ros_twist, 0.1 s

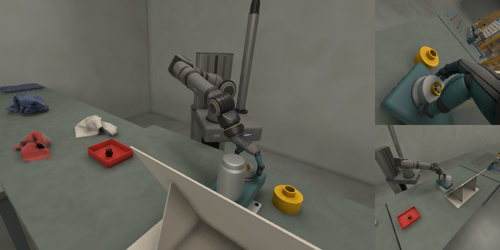R 505 -41 945, 0 0 -100, 76 65 0, 64, tips 13 1 104, 18 77 106, 4 78 105. Base. Camera 1006 -305 1308, -91 13 -38, 13 99 3

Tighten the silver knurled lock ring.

twist: {linear: {x: 0.000, y: 0.000, z: 0.000}, angular: {x: 0.00, y: 0.00, z: 0.00}}
gripper: {position: 0.064}
thumb: {thumb_x: 0.000, thumb_y: 0.000, thumb_z: 0.000}
index: {index_x: 0.000, index_y: 0.000, index_z: 0.000}
middle: {middle_x: 0.000, middle_y: 0.000, middle_z: 0.000}
cmd_vel: {linear: {x: 0.000, y: 0.000}, angular: {z: 0.00}}
